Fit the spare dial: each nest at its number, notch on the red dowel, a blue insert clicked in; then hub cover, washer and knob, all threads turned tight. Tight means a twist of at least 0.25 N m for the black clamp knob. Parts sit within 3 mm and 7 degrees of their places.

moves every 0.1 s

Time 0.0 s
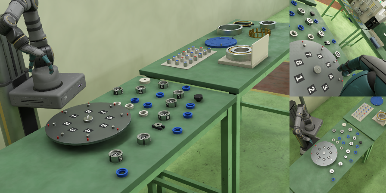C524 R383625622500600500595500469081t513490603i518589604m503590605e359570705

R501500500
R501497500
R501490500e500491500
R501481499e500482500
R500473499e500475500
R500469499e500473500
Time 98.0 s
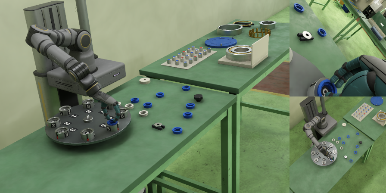C524 R452669590500600500591500458020t513524604i520556605m506556605e378599655

R505498502t500492500i500506500m500506500
R511496504500499500500t500488500i500511500m500511500
R522496509500498500500t500484500i500516500m500515500
R533497514500497500500t500487500i500513500m500513500e513496494
R547499521500495500500
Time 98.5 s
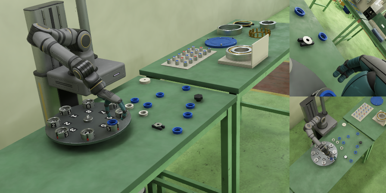C524 R457668592500600500591500460051t513508604i520572606m506571605e380598654

R558499525500494500500t500496500m500503500
R566500529500493500500
R569500530500493500500
R569500531500493499500
R569500530500493499500
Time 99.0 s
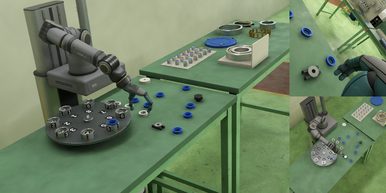C524 R483668604500600500595500468058t513504604i520574605m506574605e395594650

R569501530500493500500e547502493
R569502530500493500500
R568506531500493500500
R567510530500493500500
R565517529500493499500
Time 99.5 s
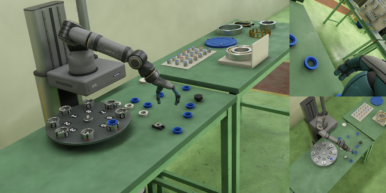C524 R510669617499600500598501478058t513504604i520574605m506574605e416596648

R561525527500494499500
R546530521
R529531514499497500500
R514522507
hold
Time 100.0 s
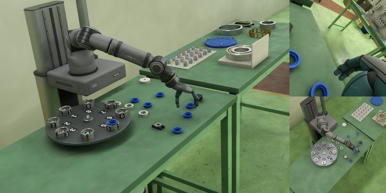C524 R528680625500600500599500484058t513504604i520574605m506574605e432605649

hold
hold
hold
R499510499500500499500t500506500i500495500m500495500
R499519499500500498500e499514496
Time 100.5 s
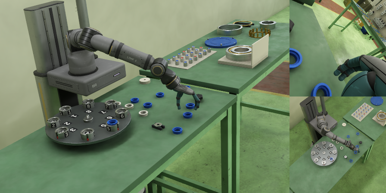C524 R528683625500600500599500484053t513506604i520572605m506572605e433606649

R499524499i500495500m500495500
R499522499t500505500i500495500m500495500
R500514500t500504500i500495500m500495500
R500507500t500504500i500495500m500495500
Rt500504500i500495500m500495500
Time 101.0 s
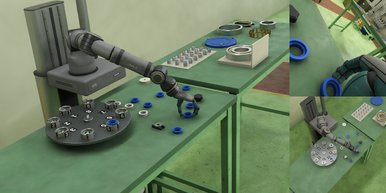C524 R529689625501600500599499484039t513513604i520565605m506565605e433611648

Rt500504500i500495500m500495500
Rt500499500i500495500m500495500
Rt500502500i500499500m500499500
Rt500507499i500498499m500498499
Rt501513498i499497499m500497498
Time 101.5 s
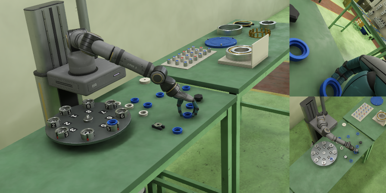C524 R528689625501600500599499484036t513513604i520562605m506562606e433611648

Rm500496498
Rt501512498i499494499m500494498
R500498500500500501500
R500496500
R500491500
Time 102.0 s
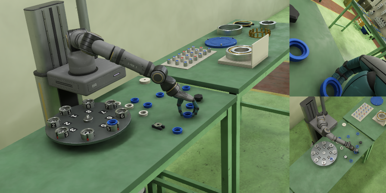C524 R528689625501600500599499484035t513515604i520562605m506562605e434610649

R499484500
R495473499
R488462498500499501500
R472455496501497501500
R455454494501495500500
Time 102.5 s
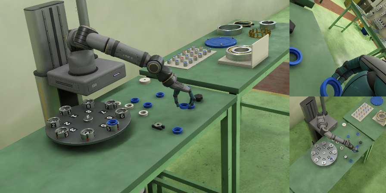C524 R523676624500600500599500486035t513515604i520562605m506562605e429603648

R440462492501493500500e438479496
R430473492500492500500e431487498
R425484491500492500500
R423491491500492500500
R422496491501491500500
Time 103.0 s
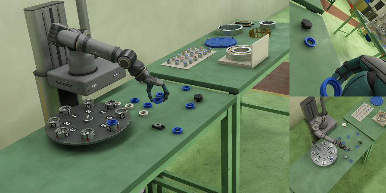C524 R495667620500600500600500496035t513515604i520562605m506562605e402597647

R422498491501491500500
R422499491501491500500
R424500491500492500500e444517520
R435500492500493501500
R450500494500494501500
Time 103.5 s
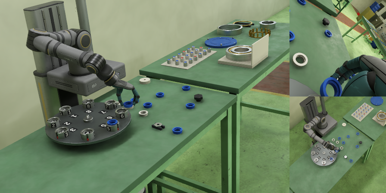C524 R465667616500600500600500508035t513515604i520562605m506562605e377602654

R469500496
hold
hold
hold
hold
R500506499
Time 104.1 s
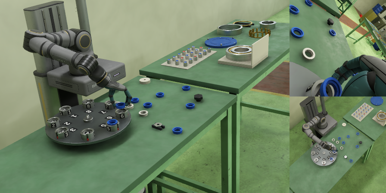C524 R459667615500600500599500510035t513515604i520562605m506562605e373604656

R500512499
R500513499
R501510500
R501507500
R501505500
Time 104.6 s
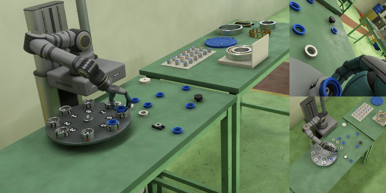C524 R459671615500600500599500510035t513515604i520562605m506562605e373605655

hold
hold
Rt500508499i500496500m500496500
R500502500t500503500i500499500m500499500
Rt500499500i500501500m500501500
